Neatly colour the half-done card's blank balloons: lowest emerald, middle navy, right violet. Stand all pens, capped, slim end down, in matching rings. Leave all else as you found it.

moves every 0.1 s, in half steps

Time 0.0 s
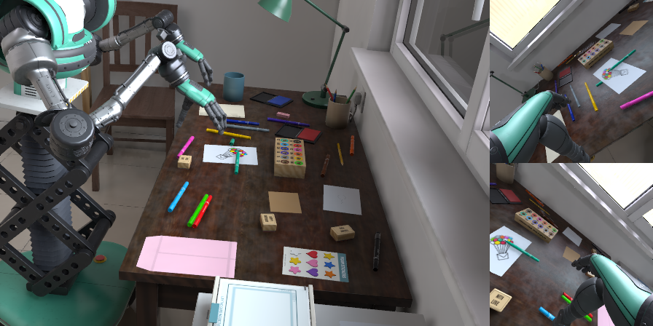C527 R482651603500600500600500492096t515488623i521606624m504606625r487607622l472604602e413634538 L466654709500600501400499509096t515512623i521394624m504394625r487393622l472396602e372642740

hold
Lm500502500
Li498500500m500519499r500511501l500502501
Li496500500m500544485r500542494l502524507
Li495500500m501556462r502564467l506554496
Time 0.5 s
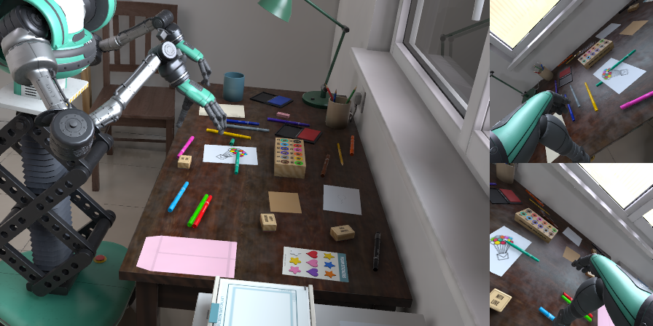C527 R482651603500600500600500492096t515488623i521606624m504606625r487607622l472604602e413634538 L466654709500600501400500509093t515512623i519394624m504414623r487408622l472401605e372642740

Li496500500m502543456r503553448l507562468
Lm502519467r502525453l504540454
hold
Lm501501493r500500492l501500485
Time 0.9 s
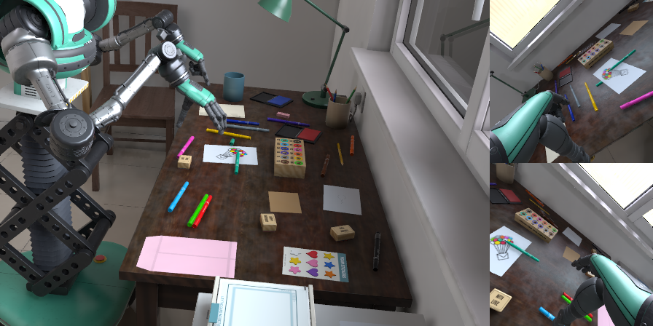C527 R482650603500600500600500492096t515488623i521606624m504606625r487607622l472604602e413634538 L466654709500600501400500509072t515512623i515395624m506456578r490460569l478461564e372642740

Lm500500496l501500497
Rm500498500 Lr500500498l501500498
Ri498500500m500481499r500489501l500498501
Ri496500500m500456485r500458494l502476507 Ll500500498
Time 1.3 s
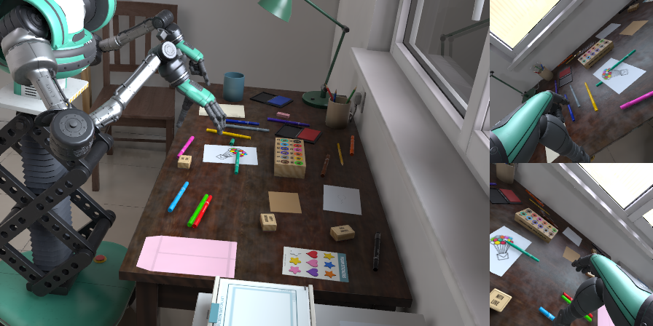C527 R482650603500600500600500492096t515488623i520606624m504595625r487601622l472603603e413634538 L466654709500600501400499509072t515512623i515395624m506456575r490460566l479461562e372642740

Ri495500500m502444462r502436467l506446496 Ll500500498
Rm502457456r503447447l507438468
Ri498500500m502481467r502475452l504460454
Rm501495486
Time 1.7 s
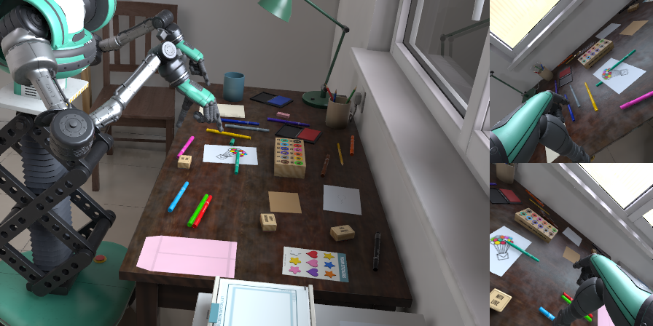C527 R482650603500600500600500492071t515488623i516604624m506544580r490540570l478538570e413634538 L466654709500600501400499509072t515512623i515395624m506456575r490460566l478461560e372642740

Rm500498493l501500485
Rm500500495r500500498l501500497
Rl501500498 B503502501
B510508502
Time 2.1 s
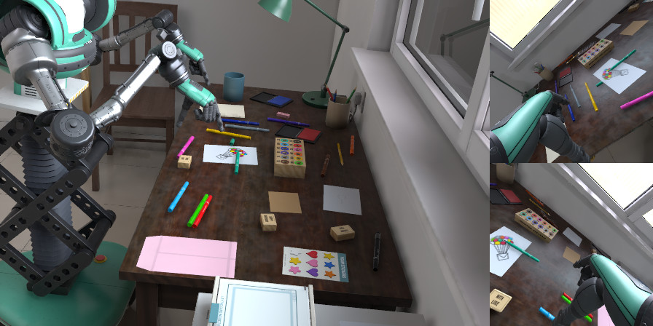C527 R482650603500600500600500492072t515488623i516605624m506544574r490540567l479539562e414634538 L467654709500600501400500509072t515512623i515395624m506456575r490460566l478461560e373642740

Rl501500498 B519517504
Rl500500498 B528525506
B535531507
B539534508
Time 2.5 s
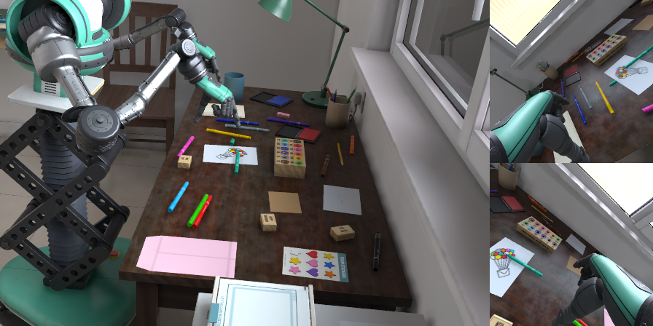C527 R496650615500600500600500494072t515488623i516605624m506544574r490540567l478539560e426634547 L478654720500600501400500507072t515512623i515395624m506456575r490460566l478461560e382642748

B540534508
B537531508
B532527507
B524521505
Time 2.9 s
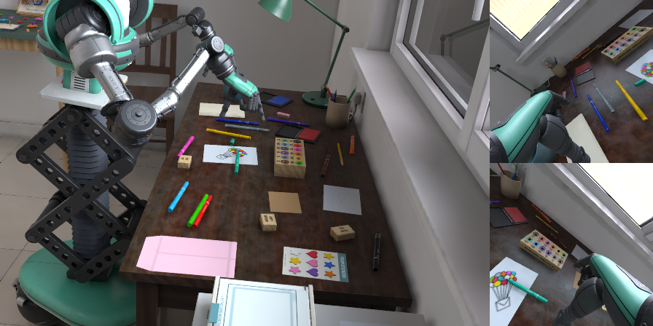C527 R511651627500600500600500495072t515488623i516605624m506544574r490540567l478539560e444634560 L491655733499600500400499505072t515512623i515395624m506456575r490460566l478461560e396642760

B514512503
hold
hold
hold
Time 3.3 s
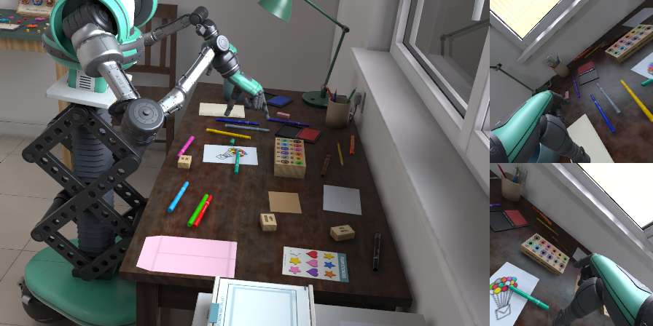C527 R514650630500600500600500496072t515488623i516605624m506544574r490540567l478539560e449634563 L494654736500600501400500505072t515512623i515395624m506456575r490460566l478461560e399642763

hold
hold
hold
hold
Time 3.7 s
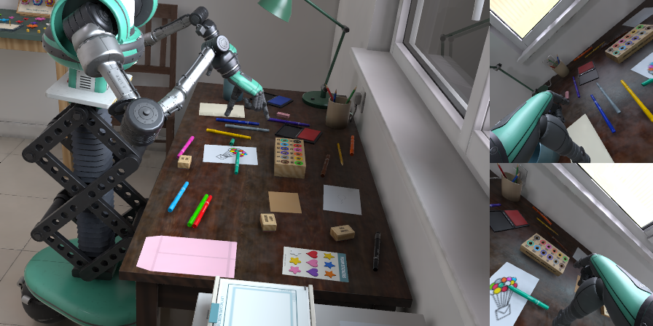C527 R515651631500600500600500496072t515488623i516605624m506544574r490540567l478539560e448634563 L494654736499600501400499505072t515512623i515395624m506456575r490460566l478461560e399642762

hold
hold
hold
R498516511t500502500i500499500
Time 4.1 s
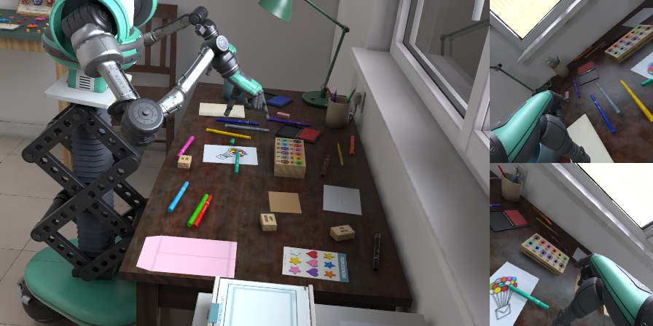C527 R514651630500600500600500496072t515488623i516605624m506544574r490540567l478539560e448634563 L494654736500600501400500505072t515512623i515395624m506456575r490460566l478461560e399642762

R495534523t500507501i499493501
R490554541t500512501i499489501
R488566553t500513500i500486499
R487576561t500513495i500486492
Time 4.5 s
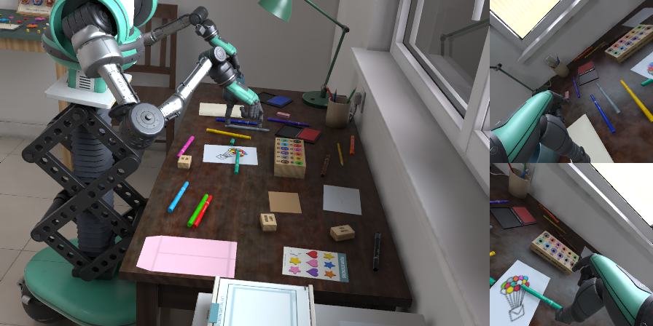C527 R513660638500600500600500496055t515499624i515594625m506544574r490540567l478539560e448639567 L494654736500600501400499505072t515512623i515395624m506456575r490460566l478461560e399642762

R489576560t500513488i501486485
R488580553t501512484i501488485
R490580544t500509487i501490490
R493572527t501511492i501490496e489516515
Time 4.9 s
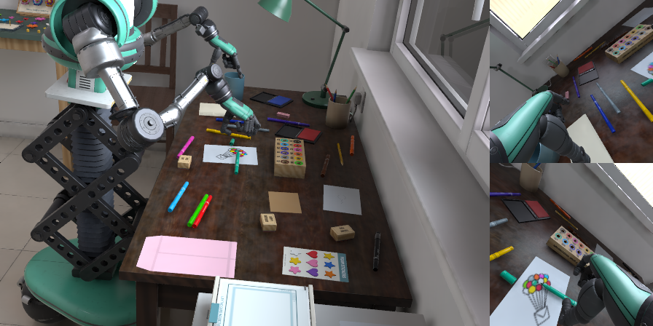C527 R510678650500600500600500496029t516516608i516575608m506544574r490540567l478539560e446645575 L494654736500600501400499505072t515512623i515395624m506456575r490460566l478461560e399642763

R497556512t501511497i501491499
R500540503t501508499i501495500
R500526500500498500500t500502500i500497500
R500512500i500499500
